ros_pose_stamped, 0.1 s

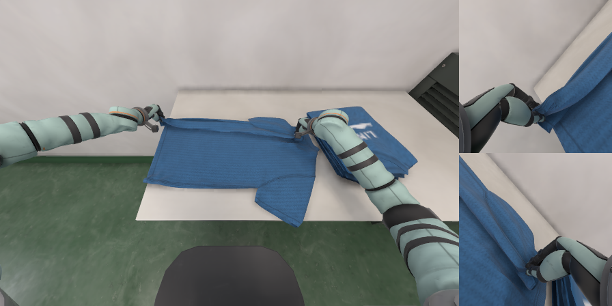R 599 -290 33, 10 -1 -100, 99 -4 10, 0, tips 13 34 104, 18 40 105, 3 40 105. L 672 298 53, 33 -5 -94, -93 13 -34, 0, tips 13 -35 105, 19 -44 106, 3 -38 105. Base. Head 0 45. Camera 161 0 518, 58 0 -82, 0 -100 0
right_pose: {position: {x: 0.5994, y: -0.2896, z: 0.0331}, orientation: {x: 0.719, y: 0.693, z: 0.033, w: 0.036}}
right_gripper: {position: 0.0000}
right_thumb: {thumb_x: 0.0126, thumb_y: 0.0342, thumb_z: 0.1042}
right_index: {index_x: 0.0183, index_y: 0.0403, index_z: 0.1049}
right_middle: {middle_x: 0.0031, middle_y: 0.0397, middle_z: 0.1050}
left_pose: {position: {x: 0.6721, y: 0.2983, z: 0.0527}, orientation: {x: -0.648, y: 0.742, z: -0.130, w: 0.111}}
left_gripper: {position: 0.0000}
left_thumb: {thumb_x: 0.0131, thumb_y: -0.0353, thumb_z: 0.1049}
left_index: {index_x: 0.0186, index_y: -0.0439, index_z: 0.1060}
left_middle: {middle_x: 0.0034, middle_y: -0.0378, middle_z: 0.1054}
base: {forward: 0.0000, left: 0.0000, turn_left: 0.000}
head: {pan: -0.002, tilt: 0.784}

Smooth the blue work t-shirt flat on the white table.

right_pose: {position: {x: 0.5892, y: -0.2895, z: 0.0275}, orientation: {x: 0.720, y: 0.693, z: 0.027, w: 0.031}}
right_thumb: {thumb_x: 0.0193, thumb_y: 0.0743, thumb_z: 0.0755}
right_index: {index_x: 0.0138, index_y: 0.0120, index_z: 0.0855}
right_middle: {middle_x: 0.0052, middle_y: 0.0256, middle_z: 0.0955}
left_pose: {position: {x: 0.6663, y: 0.2986, z: 0.0481}, orientation: {x: -0.647, y: 0.742, z: -0.131, w: 0.113}}
left_thumb: {thumb_x: 0.0201, thumb_y: -0.0782, thumb_z: 0.0743}
left_index: {index_x: 0.0141, index_y: -0.0130, index_z: 0.0868}
left_middle: {middle_x: 0.0049, middle_y: -0.0228, middle_z: 0.0949}
base: {forward: 0.0001, left: 0.0000, turn_left: 0.000}
head: {pan: -0.002, tilt: 0.782}
